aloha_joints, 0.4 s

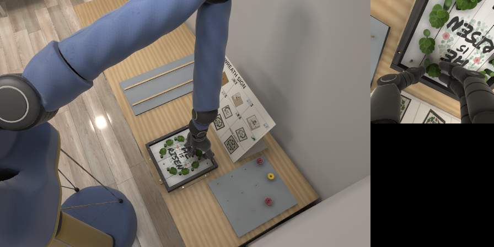R joints 132 59 124 124 17 -16 55, 148 -711 49, 2 -5 -100, 66 75 -2, 28, tips 0 -26 176, 15 23 178, -15 26 178. Torso joints 848. Base. Camera -342 -615 1187, 50 -3 -87, -9 -100 -2
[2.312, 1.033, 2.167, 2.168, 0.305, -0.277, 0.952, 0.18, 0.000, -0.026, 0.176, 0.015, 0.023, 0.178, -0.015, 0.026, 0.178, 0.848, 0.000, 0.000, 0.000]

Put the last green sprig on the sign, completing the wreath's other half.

[2.309, 1.039, 2.173, 2.164, 0.302, -0.278, 0.952, 0.09, 0.000, -0.020, 0.175, 0.015, 0.019, 0.177, -0.015, 0.021, 0.177, 0.848, 0.000, 0.000, 0.000]
